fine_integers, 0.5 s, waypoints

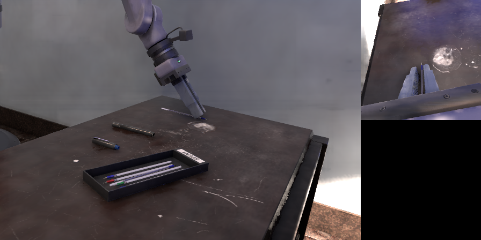R 623 270 17, 62 11 -78, 16 -99 -1, 14. Camera 932 -522 259, -39 87 -30, 89 44 11
62280,27035,1693,-28987,-2380,-10183,1447

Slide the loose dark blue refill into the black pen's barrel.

62315,27050,1652,-29023,-2433,-10122,859
